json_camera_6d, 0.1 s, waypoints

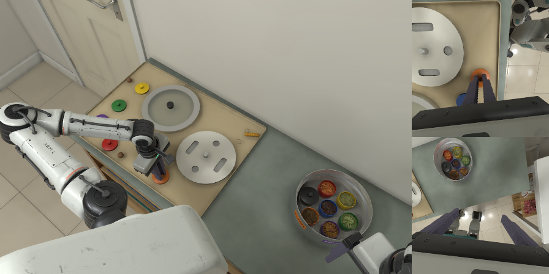R 280 287 581, 3 53 85, 46 75 -48, 128. L -156 128 1082, 7 54 84, -48 75 -45, 12. Base. Camera 1808, -3 -53 -85
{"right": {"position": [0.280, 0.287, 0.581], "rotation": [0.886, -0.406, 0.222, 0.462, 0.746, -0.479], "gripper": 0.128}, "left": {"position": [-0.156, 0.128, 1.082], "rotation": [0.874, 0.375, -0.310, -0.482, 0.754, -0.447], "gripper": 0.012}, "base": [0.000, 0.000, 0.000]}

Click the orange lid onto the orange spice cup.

{"right": {"position": [0.280, 0.287, 0.581], "rotation": [0.886, -0.406, 0.222, 0.462, 0.746, -0.479], "gripper": 0.128}, "left": {"position": [-0.140, 0.120, 1.057], "rotation": [0.874, 0.375, -0.310, -0.482, 0.754, -0.447], "gripper": 0.000}, "base": [0.000, 0.000, 0.000]}
